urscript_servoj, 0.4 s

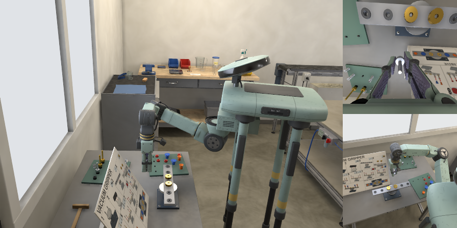R joints 11 106 -69 109 -67 103 -93, 517 313 147, 0 0 -100, -30 96 0, 20. Torso joints 616. Base. Camera 183 1428 860, 19 -91 -36, -98 -21 4
servoj([0.1876, 1.8564, -1.2103, 1.9033, -1.1773, 1.8051, -1.6278])
rq_move(213)
set_torso([0.616])
set_base([0.000, 0.000, 0.0000])

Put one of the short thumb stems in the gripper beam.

servoj([-0.0482, 1.8554, -1.1783, 1.9280, -1.1546, 1.8140, -2.1938])
rq_move(255)
set_base([0.000, 0.000, 0.0001])
